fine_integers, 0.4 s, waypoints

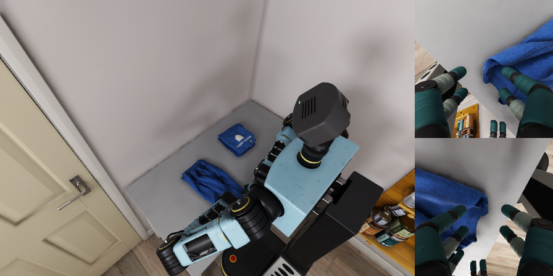R 200 -26 57, 4 17 -98, -97 -25 -8, 49, tips 18 -33 131, 19 33 131, -19 33 131, -19 -33 131. L 208 110 56, 0 -18 -98, 85 -51 9, 50, tips 18 33 131, 19 -33 131, -19 -33 131, -19 33 131. Base. Camera -25 480 1146, 48 -44 -76, -69 -72 -2
19988,-2581,5743,-23574,18188,1128,4934,1828,-3274,13078,1857,3280,13113,-1857,3304,13102,-1857,-3279,13106,20825,11033,5613,26021,14629,-1365,4959,1844,3288,13102,1857,-3291,13122,-1857,-3313,13089,-1857,3257,13096,0,0,0

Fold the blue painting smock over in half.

20428,-2447,2172,-23241,18594,1063,4948,1828,-3290,13118,1857,3294,13073,-1857,3319,13060,-1857,-3297,13064,20263,10618,1996,26652,14351,-361,5000,1844,3240,13105,1857,-3259,13126,-1857,-3348,13093,-1857,3292,13099,-19,3,0
